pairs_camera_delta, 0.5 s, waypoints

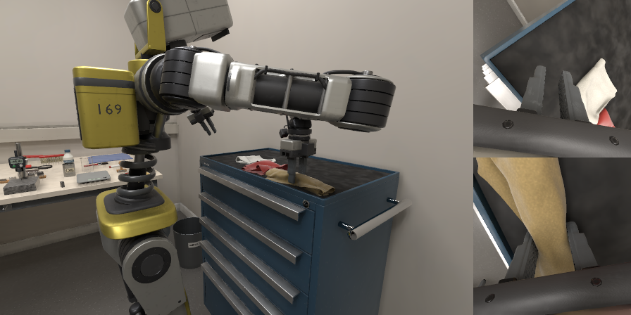R 186 63 696, -1 98 20, 82 -11 56, 35. L -116 -122 1042, 45 74 50, 89 -35 -28, 18. Base. Camera 614, 0 -98 -20

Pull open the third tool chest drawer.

R: position x=+2 y=-11 z=-3 rotation rx=+0.1 ry=+0.0 rz=-0.2 grip=-10 | L: position x=+0 y=+0 z=+0 rotation rx=+0.1 ry=+0.0 rz=+0.1 | base forward=+0 left=+0 turn_left=+0.0
